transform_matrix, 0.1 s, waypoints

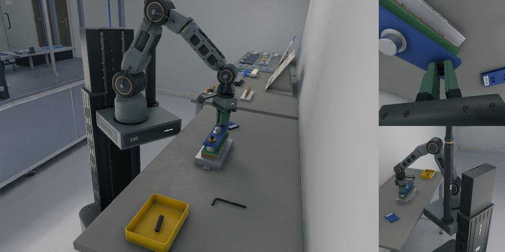R 398 237 114, 1 1 -100, -98 18 -1, 12. Base. Camera 1076 -477 520, -71 57 -41, 60 79 6
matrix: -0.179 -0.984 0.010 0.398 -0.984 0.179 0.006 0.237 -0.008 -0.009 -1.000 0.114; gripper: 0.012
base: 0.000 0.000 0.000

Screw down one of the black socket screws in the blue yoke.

matrix: -0.656 -0.754 0.005 0.398 -0.754 0.656 0.004 0.237 -0.006 -0.002 -1.000 0.114; gripper: 0.022
